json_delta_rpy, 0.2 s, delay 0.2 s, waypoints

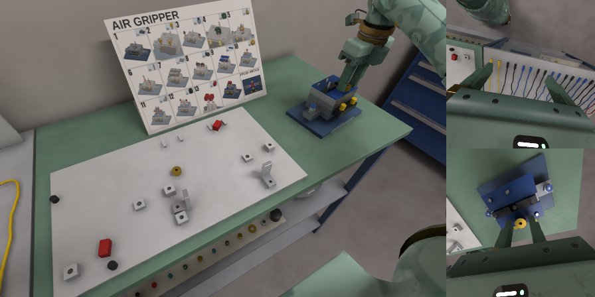R 456 -587 985, 1 1 -100, -5 -100 -1, 34. L 268 411 1123, 0 0 -100, 0 100 0, 110. Base. Head -29 49. Camera 156 -37 1318, 58 -32 -75, -48 -88 0

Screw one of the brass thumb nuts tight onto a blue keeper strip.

{"right": {"position": {"x": 0.6, "y": -0.6, "z": 0.3}, "rotation": {"roll": 0.0, "pitch": 0.0, "yaw": -1.5}, "grip": 0.00}, "left": {"position": {"x": 0.2, "y": -0.2, "z": -0.4}}, "base": {"forward": -0.1, "left": -0.1, "turn_left": 0.0}}
